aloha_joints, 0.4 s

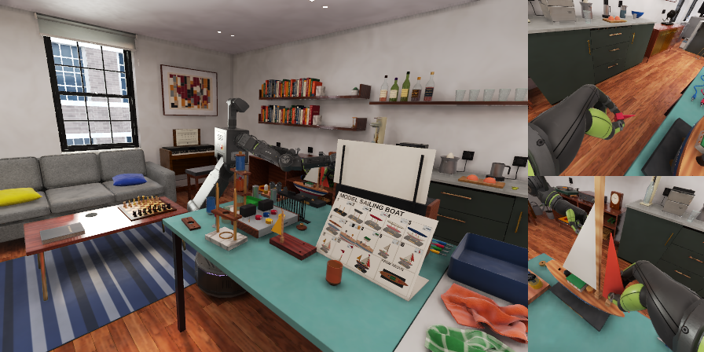R joints 53 56 -9 40 86 -100 -46, 492 -535 976, -18 42 -89, 89 46 4, 0, tips 17 42 124, 22 54 124, 7 52 123, -10 43 56, -22 42 51. L joints 73 -7 -84 54 59 -34 72, 592 -253 945, -13 -65 -75, -98 17 2, 3, tips 16 -35 124, 16 -60 125, 7 -45 62, -10 -42 56, -22 -42 51. Torso joints 444. Base. Camera -665 -1810 1404, 47 85 -24, 88 -47 3
[1.278, -0.119, -1.463, 0.943, 1.028, -0.598, 1.261, 0.03, 0.016, -0.035, 0.124, 0.016, -0.060, 0.125, 0.007, -0.045, 0.062, -0.010, -0.042, 0.056, -0.022, -0.042, 0.051, 0.933, 0.971, -0.155, 0.690, 1.496, -1.742, -0.804, 0.00, 0.017, 0.042, 0.124, 0.022, 0.054, 0.124, 0.007, 0.052, 0.123, -0.010, 0.043, 0.056, -0.022, 0.042, 0.051, 0.444, 0.000, 0.000, 0.000]

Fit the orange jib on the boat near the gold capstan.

[1.279, -0.119, -1.463, 0.944, 1.026, -0.598, 1.263, 0.00, 0.016, -0.047, 0.120, 0.018, -0.049, 0.121, 0.007, -0.045, 0.062, -0.010, -0.042, 0.057, -0.021, -0.041, 0.051, 0.930, 0.970, -0.154, 0.690, 1.497, -1.741, -0.806, 0.06, 0.017, 0.036, 0.124, 0.024, 0.060, 0.124, 0.006, 0.057, 0.123, -0.010, 0.043, 0.056, -0.021, 0.041, 0.051, 0.444, 0.000, 0.000, 0.000]
